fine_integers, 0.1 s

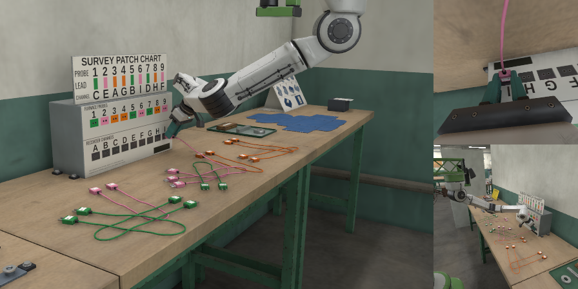R 984 -134 78, 58 0 -81, -1 100 0, 24. Base. Camera -16 1195 449, 50 -83 -24, -86 -52 2
98435,-13384,7837,-96,25185,-22,2375,0,0,0

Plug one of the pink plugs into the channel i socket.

99762,-13295,7803,-90,25152,-28,1393,-23,3,-1
